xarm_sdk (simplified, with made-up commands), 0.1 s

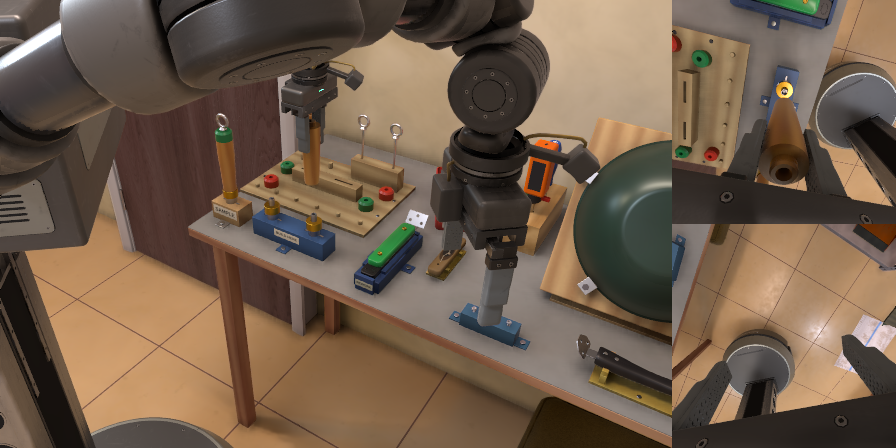R 543 -325 370, 0 0 -100, 0 -100 0, 110. L 441 237 244, 0 0 -100, -66 -75 0, 35. Base. Camera 337 -793 771, 12 81 -57, 99 -15 0
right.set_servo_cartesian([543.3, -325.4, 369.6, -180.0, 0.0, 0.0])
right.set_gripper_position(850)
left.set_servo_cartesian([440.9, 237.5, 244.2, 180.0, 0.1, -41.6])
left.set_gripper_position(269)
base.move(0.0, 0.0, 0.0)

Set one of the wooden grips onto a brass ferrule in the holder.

right.set_servo_cartesian([543.4, -325.5, 369.2, -180.0, -0.1, 0.0])
left.set_servo_cartesian([441.0, 237.4, 237.1, 180.1, 0.1, -41.6])
left.set_gripper_position(193)
base.move(-0.3, 0.0, 0.0)
